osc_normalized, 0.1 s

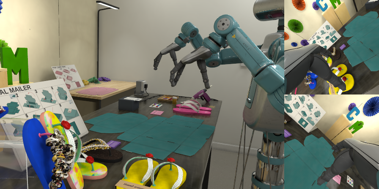R 547 30 1231, 0 0 -100, 100 0 0, 96, tips 15 -12 123, 21 106 124, 4 106 125. L 361 419 1214, 0 0 -100, -100 0 0, 96, tips 15 12 123, 21 -106 124, 4 -106 125. Base. Camera 233 1311 1337, 32 -93 -19, -94 -33 4

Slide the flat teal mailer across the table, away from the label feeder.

[-0.004, -0.024, -0.024, 0.000, 0.000, 0.000, -1.00, 0.000, 0.000, 0.000, 0.000, 0.000, 0.000, 0.000, 0.000, 0.000, 0.022, -0.007, -0.021, 0.000, 0.001, -0.007, -1.00, 0.000, 0.000, 0.000, 0.000, 0.000, 0.000, 0.000, 0.000, 0.000, 0.000, 0.000, 0.000]
